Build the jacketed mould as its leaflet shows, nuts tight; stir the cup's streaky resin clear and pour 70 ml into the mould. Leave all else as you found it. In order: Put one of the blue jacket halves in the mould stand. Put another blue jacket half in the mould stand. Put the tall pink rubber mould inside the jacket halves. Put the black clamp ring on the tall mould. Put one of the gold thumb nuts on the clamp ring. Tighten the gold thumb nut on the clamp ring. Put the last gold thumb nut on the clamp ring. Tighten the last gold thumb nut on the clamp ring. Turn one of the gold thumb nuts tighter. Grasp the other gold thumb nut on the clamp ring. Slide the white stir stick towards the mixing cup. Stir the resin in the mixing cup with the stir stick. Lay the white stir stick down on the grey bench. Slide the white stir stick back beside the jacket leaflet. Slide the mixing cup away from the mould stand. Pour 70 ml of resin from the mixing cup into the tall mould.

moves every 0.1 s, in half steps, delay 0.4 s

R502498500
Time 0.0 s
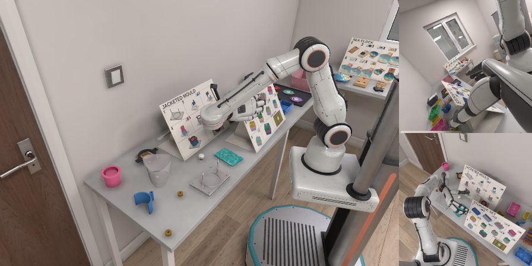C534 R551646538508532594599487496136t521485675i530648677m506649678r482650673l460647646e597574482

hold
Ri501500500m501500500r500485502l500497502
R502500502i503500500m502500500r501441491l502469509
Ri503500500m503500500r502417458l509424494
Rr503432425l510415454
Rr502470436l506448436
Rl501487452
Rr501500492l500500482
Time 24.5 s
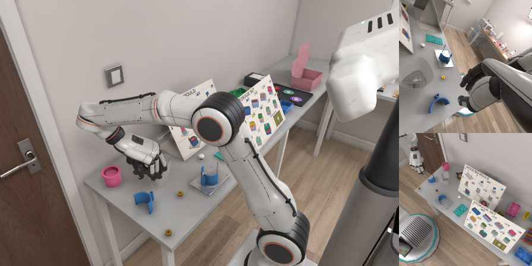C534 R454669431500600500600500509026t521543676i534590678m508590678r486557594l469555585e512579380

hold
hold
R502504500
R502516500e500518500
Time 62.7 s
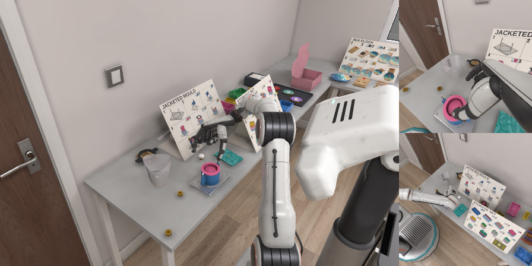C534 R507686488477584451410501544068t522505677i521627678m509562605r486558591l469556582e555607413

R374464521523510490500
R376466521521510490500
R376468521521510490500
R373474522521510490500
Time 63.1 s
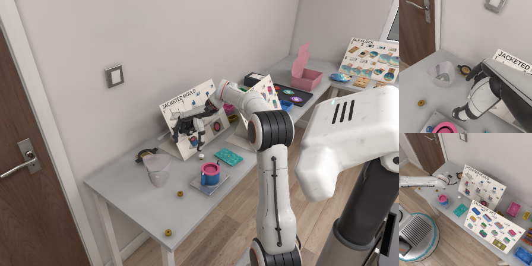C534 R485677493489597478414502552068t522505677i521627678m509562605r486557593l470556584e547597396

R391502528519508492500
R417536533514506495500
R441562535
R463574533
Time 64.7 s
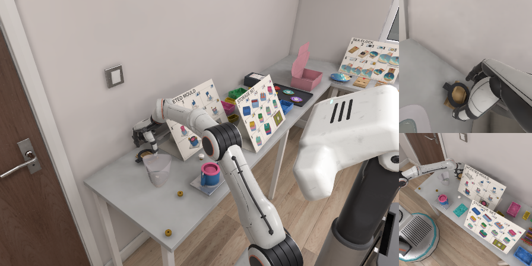C534 R435705517501600499421501561068t522505677i521627678m509562605r486557594l470555585e518620415

R502498498
hold
R502498500
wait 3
Ri500501500m500500501
Rt500496500i503506501m499500514
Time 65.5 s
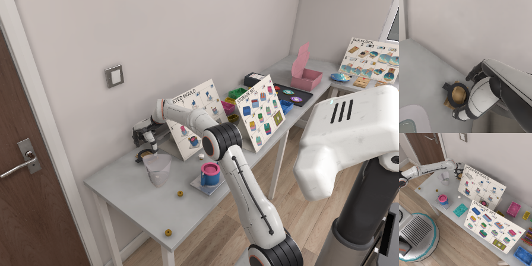C534 R435705517501600500421500561068t522505677i521627678m509562605r486557594l470555585e518620415

Rt500488500i507508501m498516545
Rt500483499i508516500m498547564
Rt500484498i508511500m501575552
Ri506509498m502566524
Ri503504499m502539504
Ri501504499m501516500
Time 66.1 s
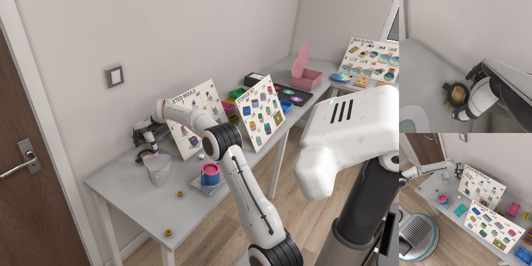C534 R435705517501600500421501561077t522500677i525633679m508563626r486557594l470555585e518620415

Rm500506500
hold
hold
hold
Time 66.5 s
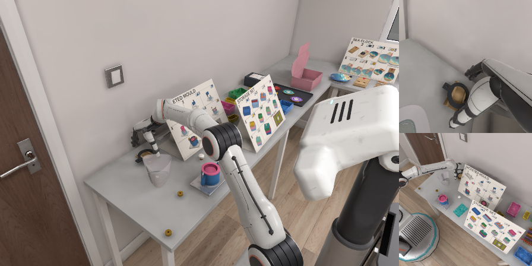C534 R435705517501600500421501561136t521484675i533647677m509643678r486557594l470555585e518620415

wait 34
R502508498t500507502i500498501m500499500
R504518498500502502500t500512502i500492501m500493500
R504530498t500514501i500488501m500489500
R502534500t500504500i500490500m500489500
R500528500t500502499i500498499m500495499
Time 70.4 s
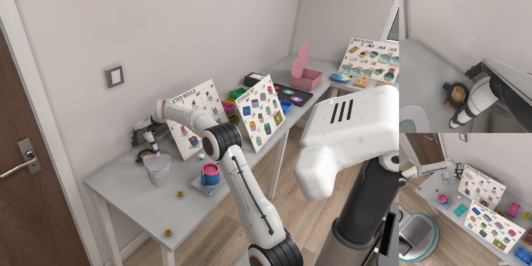C534 R435705517501600500421500561136t521484675i533647677m509649678r486557594l470555585e518620415

R500516498t500502500i500498500m500495500
R502502498502500500500i500501500m500499500r500500499
Rt500508501i500497500m500496500r500500496l500501497
Rt500501500i500501500m500499500r500500501l500501500
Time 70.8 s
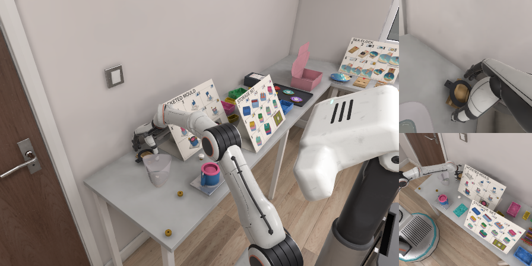C534 R435712517500600499421500562118t522497677i533634679m509637678r486557594l470555585e518621416

R500498498t500503500i500499500m500497500r501500500l500500499
Rt500499499i500498499m500497500r500500502l500499502
Rt500503500i500497500m500495500
Rt499504500i501496500m500495500
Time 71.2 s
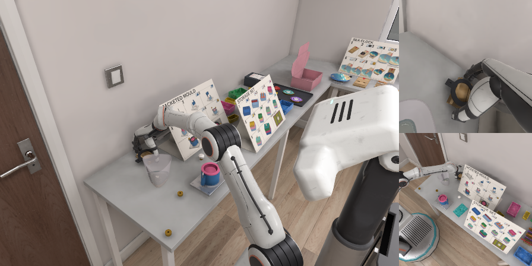C534 R435713517500600500421500562109t522503677i533633678m509633678r486557591l470556583e518621416

Rt499505500i501494500m500495500
Ri500496500m500495500
Rt500503500i500495500m500495500
Rt500504500i500495500m500495500
Rt500504500i500495500m500495500
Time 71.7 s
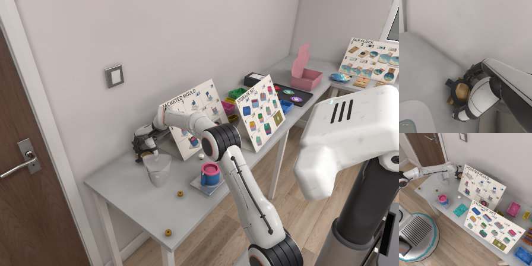C534 R435713517500600500421500562104t522505677i533631678m509628678r486557594l469555585e518621416

Rt500504500i500495500m500495500
Rt500504500i500495500m500495500
Rt500499500i500495500m501500500
Ri500495500
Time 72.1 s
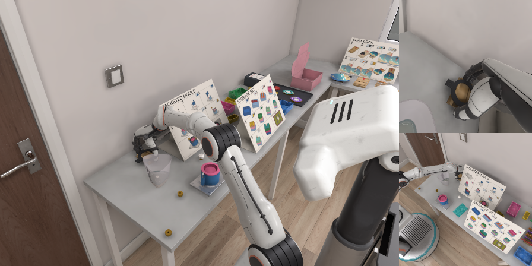C534 R435713517500600500421500562092t521509677i534624678m509622678r486557594l469555585e518621416

Rt500507500i500498500m500497500r500500499l501500499
Rt501516500i499496500m500493499r500500496l501501496
Rt501522499i499493500m499490499
Rr500500496l501501496
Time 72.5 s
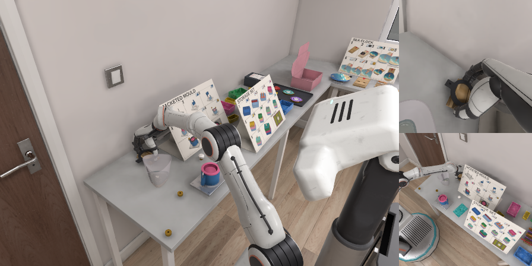C534 R435713517500600500421500562087t521511677i534618678m509619678r486557594l469555585e518621416

Ri499490499m500489498r500500496l501501496
Rr500501496
Rr500501496l500501497
R500496498r500501496l500501497
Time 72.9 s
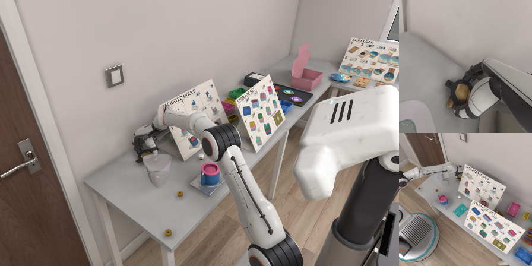C534 R435713517500600500421500562084t521513677i534618678m509619678r486557590l470556581e518621416

R500486498
R500474498r500501496l500501497
R501450494
R501430486
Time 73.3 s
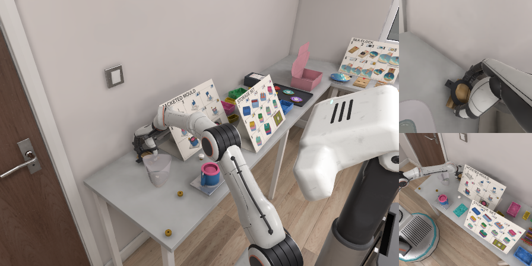C534 R435713517500600500421500562083t521513677i534617678m509618678r486558586l470557577e518621416

R498404476r499502499l500501499
R499390466
R508388457
R525396448
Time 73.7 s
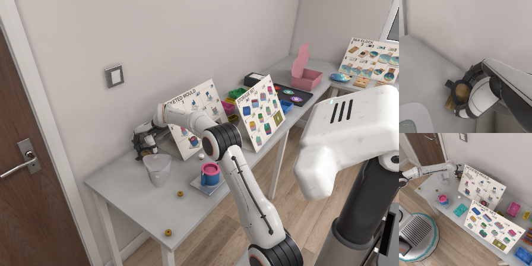C534 R435708517500600500421500562083t521513677i534617678m509618678r486559581l469559574e518619415

R554424439
R581454431r500501499
R597478429
R603490433
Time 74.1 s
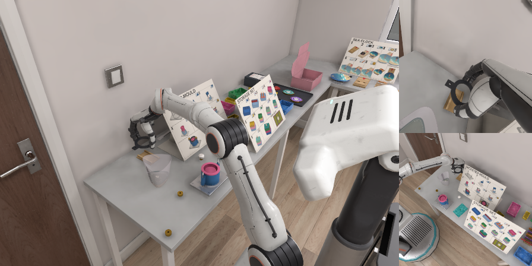C534 R435686510499600501421499562083t521513677i534617678m509618678r486560580l469560573e522611407

R610498438496502498500
R613504446
R614512458
R620518467
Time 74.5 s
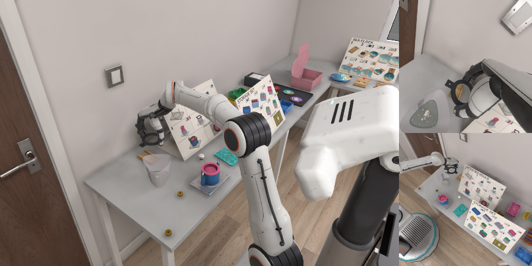C534 R450675497499600502421498562083t521513677i534617678m509618678r486561580l469560573e534597391

R621522471
R619522475
R623524475
R617526477
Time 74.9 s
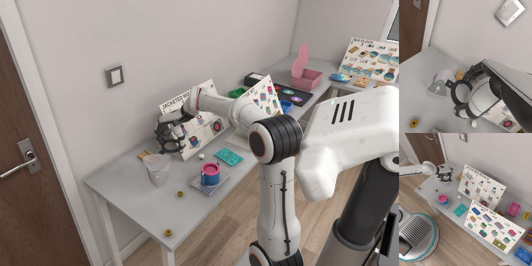C534 R474675485499600502422498563083t521513677i534617678m509618678r486561580l469560572e546590375

R588538482
R559548487
R531544495
R512530497
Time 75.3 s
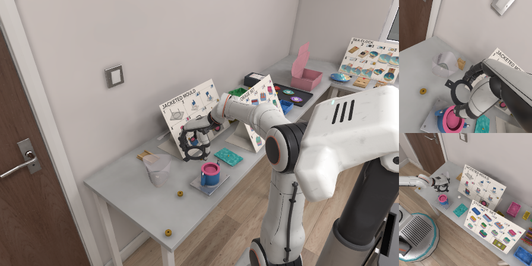C534 R500680479499600501422498562083t521513677i534617678m509618678r486561580l469560572e552588365

R502514498
hold
R500500500
hold
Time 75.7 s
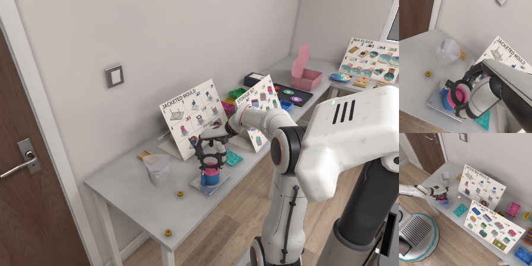C534 R513688476499600500422499562083t521513677i534617678m509618678r486561580l469560572e554588364

hold
hold
R500502498
R498506500
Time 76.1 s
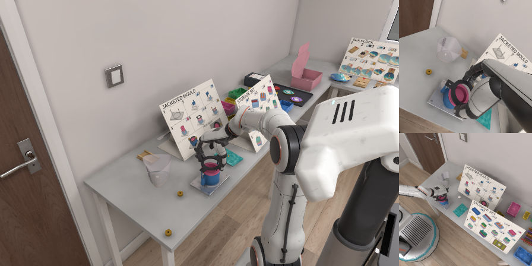C534 R514690476500600500422500562083t521513677i534617678m509618678r486561580l469560572e553588364

R498510500
R498510500
R500510498
R500510498
R500510500
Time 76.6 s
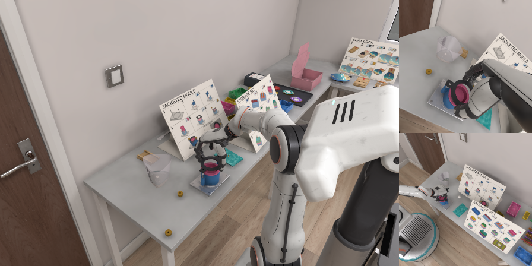C534 R513691476500600500422500562083t521513677i534617678m509618678r486561580l469560572e553588365

R500510500
R500510498
R500510498
R500508500
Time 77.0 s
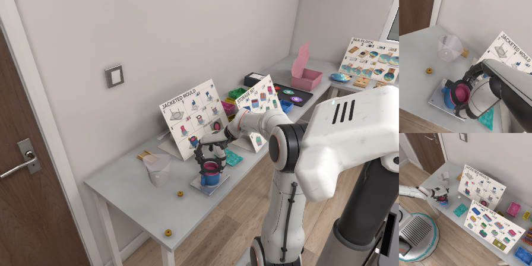C534 R513694476500600500422500562083t521513677i534617678m509618678r486561580l469560572e553588366

R500508500
R500508498
R500506498
hold
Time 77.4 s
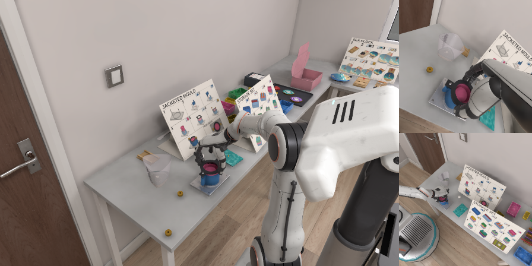C534 R513696476500600500422500562083t521513677i534617678m509618678r486561580l469560572e553588367

hold
R502500498t500520498m500490499
R502496500496500504500
R502494500493502505500
R502498500
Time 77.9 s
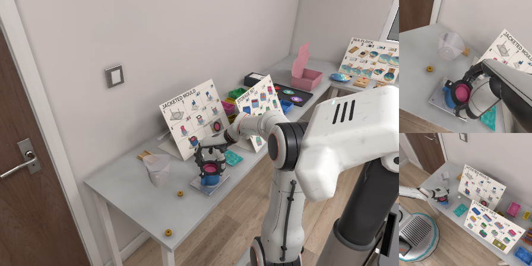C534 R513698476500600500422500562083t521513677i534617678m509618678r486561580l469560572e553588368

R500504500
R500504500
R500502500
hold
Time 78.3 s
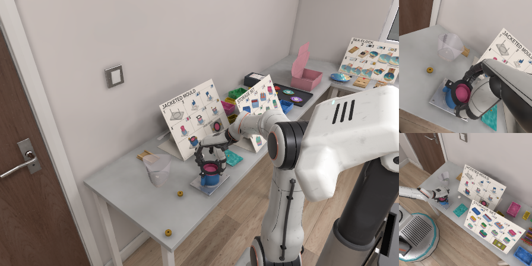C534 R513697476498600497422500563083t520513677i534617678m509618678r486561580l469560572e553588369

hold
Rt501513499i499494500m500493499
Rt500503500i500499500m500498500
R500498498t500499500i500501500m500501500
Rt500499500i500501500m500502500
R502496500t500499500i500502500m500502500
Rt500498500i500503500m500502500
R500496500t500494500i500508500m500506500r500499502l500499502
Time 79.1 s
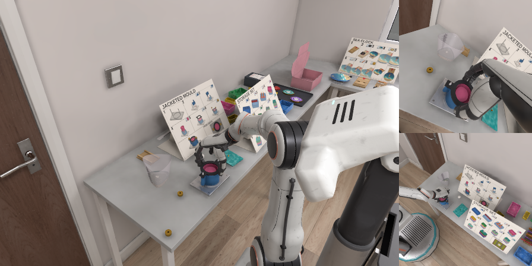C534 R513698476498600497422500563086t520511676i534618678m509619678r486561580l469560572e553588369

R500494498t501494500m500506500r500496505l501497507
R500482498t501497500m500505500r500497509l501498505
R500470500r500499505l501498507
R500464500r500500503l501499506
R500466498r500500503l501498504
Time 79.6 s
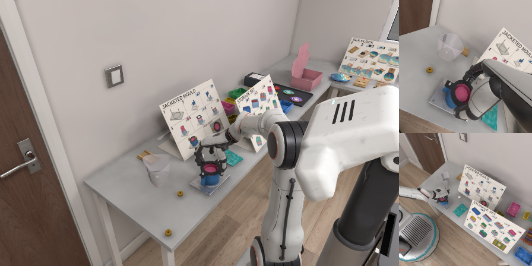C534 R513697477498600497422500563093t520508676i534622678m509622678r486560580l469559573e553588369

R500478498l500500502
Rr500500503l500500502
Rr500500503
Rr500500503l501500501
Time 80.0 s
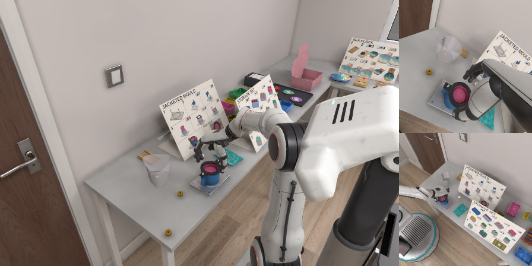C534 R513692477498600497422500563100t521505676i534627678m509627678r486557588l469556582e553588367

hold
hold
Ri499502500m500499500
Rt500495501i497507501m499481495
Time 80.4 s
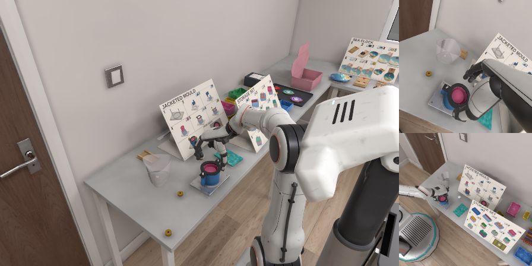C534 R513689476498600497422500563100t521505676i534627678m509627678r486557592l469556585e553588366

Rt500488501i493512501m498452474
Rt500483499i491517498m499443448
Rt500485498i491511498m501459443
Ri495508498m502484462
Rm501496484
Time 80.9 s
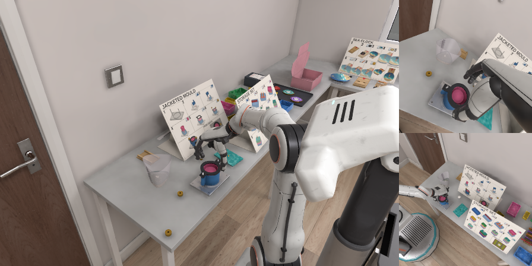C534 R513689476498600497422500563100t521502677i532632679m508614674r486557593l470556585e553588366

Rm500499492
Rm500500494
R498498500498498498500t500510502i499495502
R496496498497498494500t500516502i499490502
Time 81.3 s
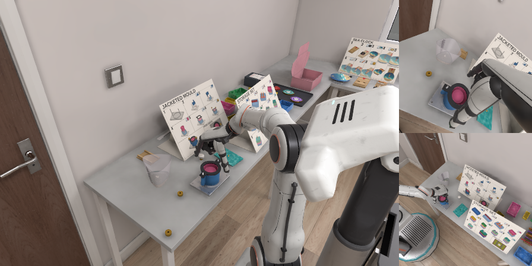C534 R513689476498600497422500563099t521485675i522648676m509562612r486557593l470556585e553588366

R492494497495496489500t500515501i500490501
R486492497492494483500t500510500i500489500
R484492497488492479500t500509499i500490499
R482492494486492477500t500511500i500489500
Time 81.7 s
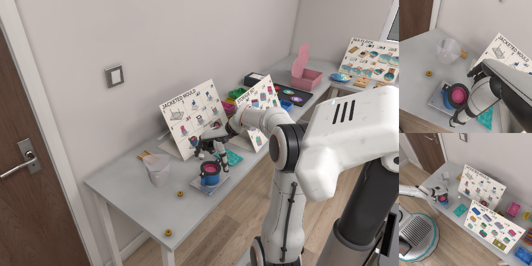C534 R513689476499600496422502563091t521490677i521644677m509562606r486557593l470556585e553588366

R482490494488492477500t500511500i500488500
R482490494490492475500t500511500i500487500
R481490492490492475500t500509498i500488497
R477492490492490475500t500508494i500488488
